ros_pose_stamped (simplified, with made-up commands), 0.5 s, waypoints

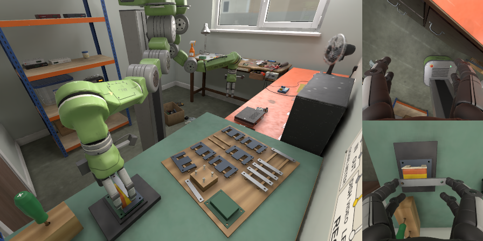R 103 -794 984, 0 1 -100, 84 -54 -1, 92, tips 18 -54 147, 18 54 147, -18 47 147, -18 -47 147. L 449 250 846, 0 0 -100, 0 -100 0, 126, tips 18 74 147, 18 -74 147, -18 -74 147, -18 74 147. Base. Camera 349 -1036 1378, -19 82 -54, 98 21 -3
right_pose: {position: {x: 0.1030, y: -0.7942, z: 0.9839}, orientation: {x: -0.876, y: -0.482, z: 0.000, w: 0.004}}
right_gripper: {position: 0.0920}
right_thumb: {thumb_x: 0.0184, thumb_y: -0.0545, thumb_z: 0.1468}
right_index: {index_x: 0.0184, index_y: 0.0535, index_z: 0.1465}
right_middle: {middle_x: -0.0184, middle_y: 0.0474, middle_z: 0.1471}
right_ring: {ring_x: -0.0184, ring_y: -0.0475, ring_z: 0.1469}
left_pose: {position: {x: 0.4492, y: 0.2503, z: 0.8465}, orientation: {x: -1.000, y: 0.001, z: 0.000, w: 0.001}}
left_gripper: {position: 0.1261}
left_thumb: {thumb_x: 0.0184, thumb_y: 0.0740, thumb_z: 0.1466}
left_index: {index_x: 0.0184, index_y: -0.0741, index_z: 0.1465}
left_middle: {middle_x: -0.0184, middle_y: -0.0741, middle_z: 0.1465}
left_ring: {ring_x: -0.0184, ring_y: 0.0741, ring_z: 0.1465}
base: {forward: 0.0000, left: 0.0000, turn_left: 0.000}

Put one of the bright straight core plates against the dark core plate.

right_pose: {position: {x: 0.0651, y: -0.8174, z: 0.9561}, orientation: {x: -0.875, y: -0.485, z: 0.000, w: 0.000}}
right_gripper: {position: 0.0772}
right_thumb: {thumb_x: 0.0184, thumb_y: -0.0495, thumb_z: 0.1467}
right_index: {index_x: 0.0184, index_y: 0.0479, index_z: 0.1469}
right_middle: {middle_x: -0.0184, middle_y: 0.0477, middle_z: 0.1471}
left_pose: {position: {x: 0.4490, y: 0.2505, z: 0.8462}, orientation: {x: -1.000, y: 0.000, z: 0.000, w: 0.001}}
base: {forward: 0.0001, left: 0.0000, turn_left: 0.000}
